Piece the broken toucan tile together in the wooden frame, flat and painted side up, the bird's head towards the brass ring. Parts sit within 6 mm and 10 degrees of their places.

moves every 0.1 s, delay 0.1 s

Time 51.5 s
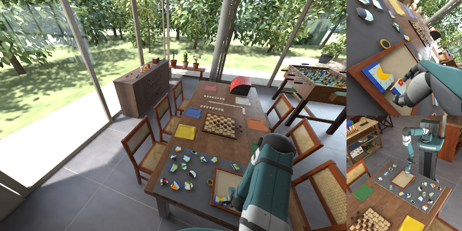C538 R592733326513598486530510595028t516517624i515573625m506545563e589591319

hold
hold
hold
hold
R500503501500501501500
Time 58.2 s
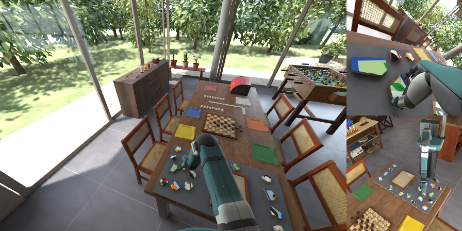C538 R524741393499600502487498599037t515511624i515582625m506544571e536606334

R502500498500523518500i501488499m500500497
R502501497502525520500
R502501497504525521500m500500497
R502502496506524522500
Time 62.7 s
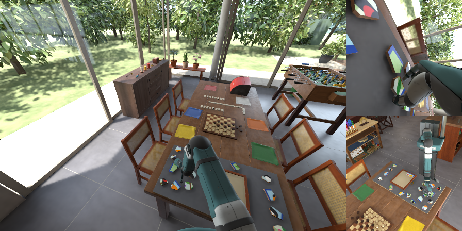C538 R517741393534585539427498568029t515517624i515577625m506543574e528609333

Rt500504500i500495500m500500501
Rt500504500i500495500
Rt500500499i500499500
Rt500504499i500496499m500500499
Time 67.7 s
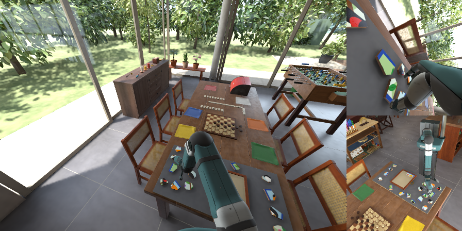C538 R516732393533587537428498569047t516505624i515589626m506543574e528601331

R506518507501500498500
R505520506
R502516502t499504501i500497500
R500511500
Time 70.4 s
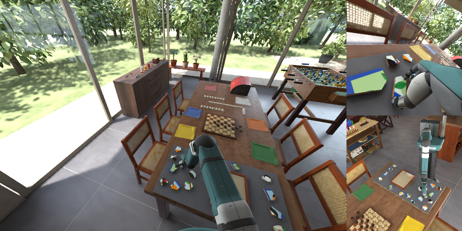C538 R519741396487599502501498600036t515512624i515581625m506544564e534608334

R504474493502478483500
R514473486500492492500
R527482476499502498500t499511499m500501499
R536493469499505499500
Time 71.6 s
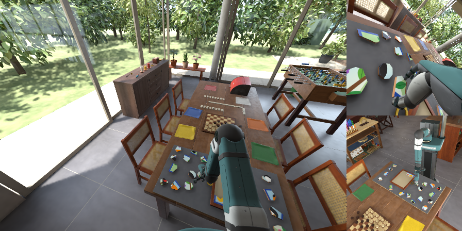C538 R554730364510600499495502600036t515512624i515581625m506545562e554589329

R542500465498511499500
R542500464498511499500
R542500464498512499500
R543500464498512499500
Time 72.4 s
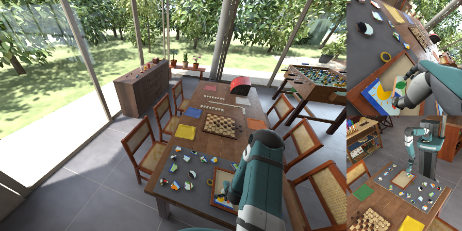C538 R588730334510599490530507595036t515512624i515581625m506545562e583588320

R529508475498510499500
R521514482499507500500
R512511490499504500500
R505504496
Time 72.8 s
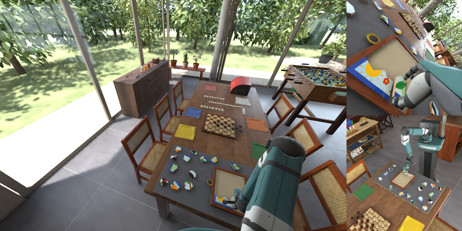C538 R600733324508599487543508590036t515512624i515581625m506545562e595591315

hold
hold
hold
hold
hold
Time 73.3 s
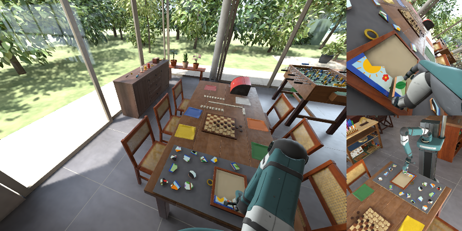C538 R601734323508599486545509589036t515512624i515581625m506545562e596592314

R501499500
hold
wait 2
R500503500
R500506501501501500500
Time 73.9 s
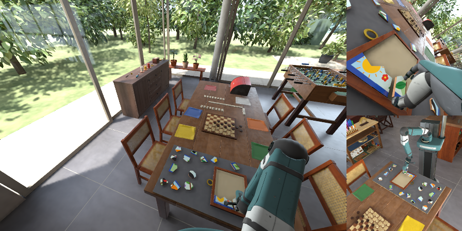C538 R601734323508599486545509589036t515512624i515581625m506545562e596592314

R500508501
R500508500t499508499i501491499
R500507499t500503500i501497500
R500504500t500499500i500501500
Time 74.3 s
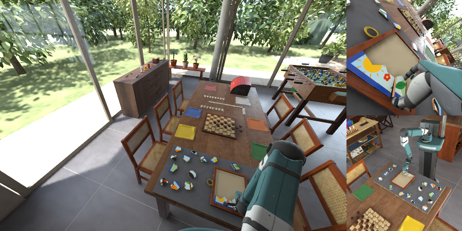C538 R601737323508599487545508589037t514511624i515580625m506545562e597595315

Rt501497500i500503500
R500500500t500495500i499505500
Rt501494500i500507500m500499505
R501499499499500501500t500497500i500504500m500499506
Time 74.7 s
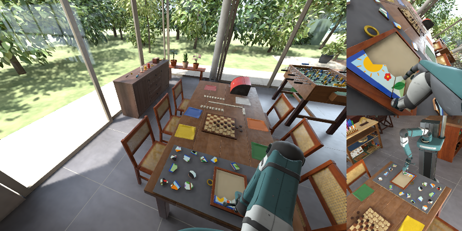C538 R601738323508599487545508589043t514507624i515585625m506545563e597597315

R507497496493500503500m500500506
R513496492489500506500m500500506
R509496492492500504500m500499505
R501498495497499502500m500499504
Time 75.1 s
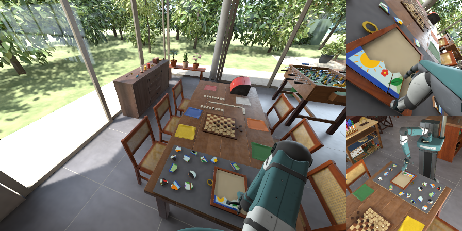C538 R604737321503597477545519587046t515505624i515588625m506544571e598593313

R496500497
R496500498
hold
R499500499
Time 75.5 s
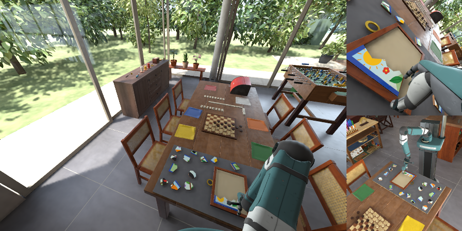C538 R603737319503597476544520588046t515505624i515588625m506544574e599592312

Ri501500500
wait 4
R499500500i500499500
hold
hold
hold
R501491500
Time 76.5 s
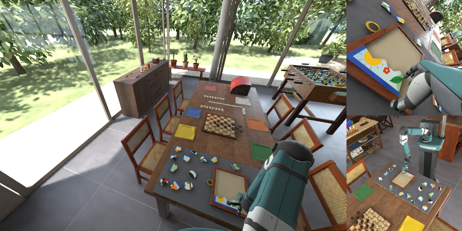C538 R603737319502597476544520588046t515505624i515589625m506544574e598592312

R502483503500499500500t501505500
R499483513501494498500
R494490526502488496500t501505500
R489496541503482493500t500505500
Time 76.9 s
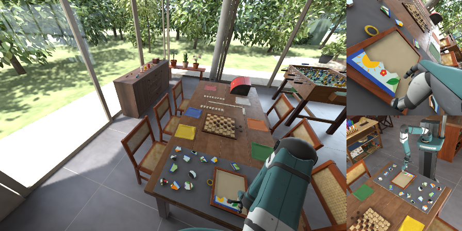C538 R603732322505597477541520589042t515509624i515588625m506544574e596587311

R485499552504477491500
R483500557504476489500t500503500
R482500558505477489500i500496500
R482500558506478489500i500495500
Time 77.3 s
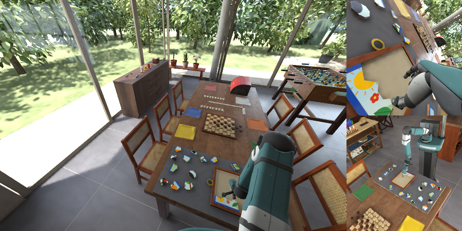C538 R599731341523596485514512598038t515513624i515588625m506544574e586588319

R482500558506479489500t500501500i500495500
R482501558506481489500i500495500
R482501558506482489500i500498500
R483501557506483489500t500505500i500494500m500500499
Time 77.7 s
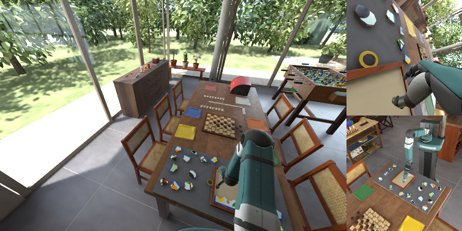C538 R593731366540592502485504599034t515514624i515582625m506544574e575592326

R483501556507484489500t500501500i500498500m500500501
R484501553507485489500t500505500i500494500m500500499
R485502548506487490500t500498500i500501500m500500501
R488504538505490492500
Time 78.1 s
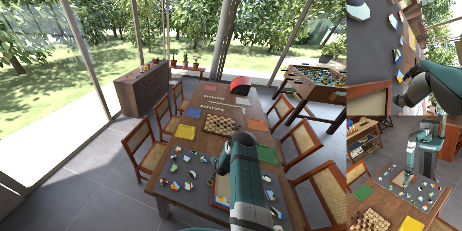C538 R587731391552583521462500593029t515517624i515577625m506544574e568600331

R491507527504494495500
R495505514503497497500
hold
hold
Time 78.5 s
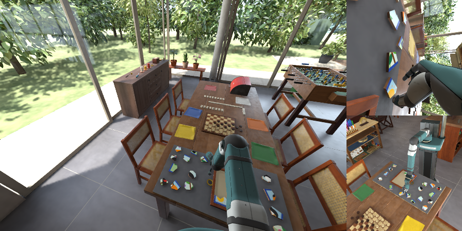C538 R583733403556577531453499588031t515515624i515579625m506544574e564607333

hold
R507509504500501500500
R513518507500502500500
R510520505
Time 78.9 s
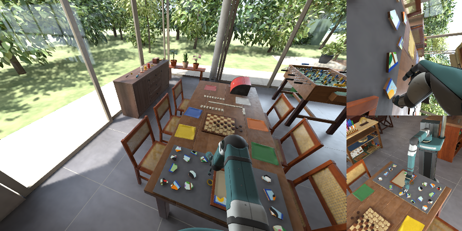C538 R584734404556577531453498588031t515515624i515579625m506544574e565609334

R503515501t500501500
R500510500t500505500i500496500m500500499
R500507500i500495500m500500499
Rt500504500i500495500m499500500
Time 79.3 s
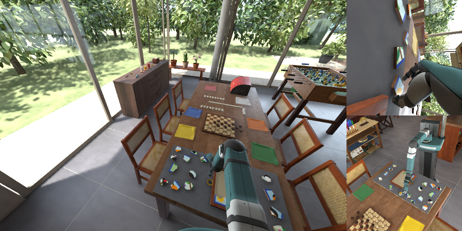C538 R587741405557577530454498589030t515516624i515578625m506544574e566616334

R500501500t500504500i500495500m500500501
Ri500495500
Rt500504500i500495500
Rt500501500i500498500
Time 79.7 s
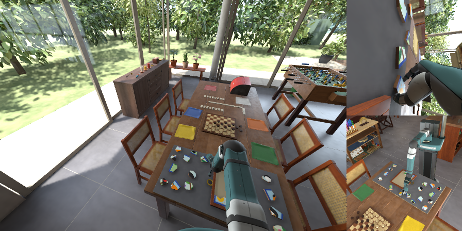C538 R586742405557577531454498589023t515520624i515572626m506543574e566617334

Rt500505499i500495499m500500498
Rt501509498i501491498m500500497
R500500500499501501500t501510498i501490498m500500497
R501499501497506507500t501511498i501489498m500500497
R502498502494512514500m500500497
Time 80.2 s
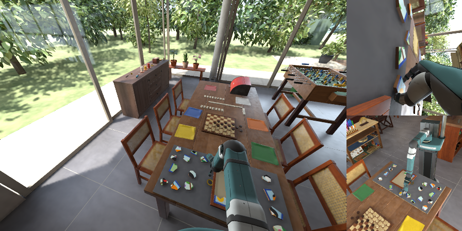C538 R586742405555578529455499589021t515522624i515571625m506544571e566617334

R503498503493518521500m500500497
R504498503493524525500m500500497
R504498502495528526500
R504498502498529525500t503511498m500500497
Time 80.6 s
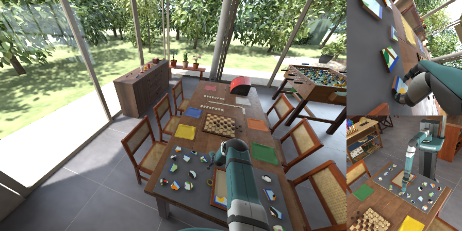C538 R587741406533594508483498599021t514522624i515571626m506544568e568614334

R504499501501529524500
R504500500503530523500m500500497
R504500499505530522500
R504500498507529521500
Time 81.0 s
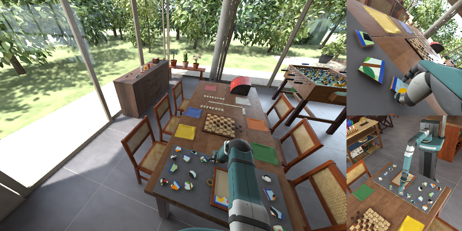C538 R587741406501600502527498596020t515522624i515571626m506544564e570613333

R504501497510529520500t501509499i501491498m500501499
R504501497513528519500t501506500i501494499
R503501497513524516500t501505500i501495499m500501501
R501500497510516511500t502506499i501494499
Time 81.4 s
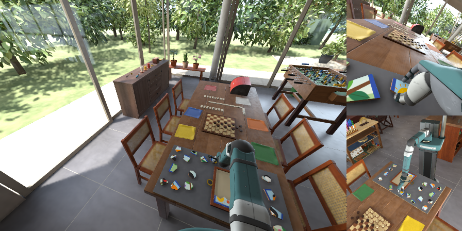C538 R588741405477595522564498577021t514522625i515571626m506545563e572614332

R499491500499497498500t502508498i501492498
R498481502488480486500t501507499i500493499
R498473495489482487500t500505499i500495499
R497473483494492495500t500506499i500494499m500499501
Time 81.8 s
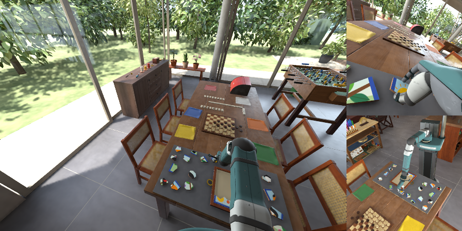C538 R588736405481597516557498582022t516522624i515571625m506545564e572610332

R496482469496499500500
R495492460496501501500t500508499i501492499
R494499455496501501500t500509498i501491498m500501499
R494500454495501501500t500510498i501490498m500501498
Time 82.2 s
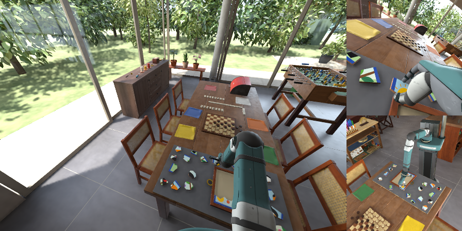C538 R586730391482598510556502583021t515522624i515571626m506544565e572598329

R494500454495501501500t500511498i501489498
R494500455496502501500
R494500455496502501500m500500499
R494501454495502501500
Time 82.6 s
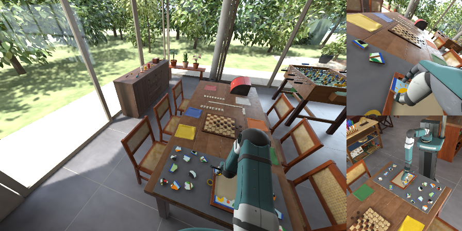C538 R584730371481598505557507582021t515522624i515570626m506545563e574591326

R495500454495502501500
R495500455495502501500
R495500457496502501500
R495502461496502501500
